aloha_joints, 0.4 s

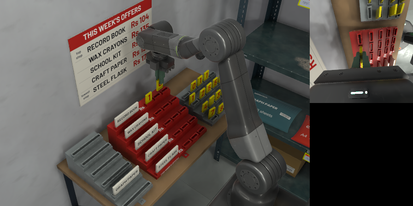R joints 9 37 69 0 74 -98, 596 -154 213, 0 0 -100, -100 2 0, 7. Torso joints 433. Base. Camera -133 760 1129, 48 -58 -67, -77 -64 0
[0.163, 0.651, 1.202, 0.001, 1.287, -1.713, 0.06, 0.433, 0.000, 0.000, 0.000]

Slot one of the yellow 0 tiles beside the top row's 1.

[0.133, 0.668, 1.228, 0.001, 1.243, -1.695, 0.00, 0.433, 0.000, 0.000, 0.000]
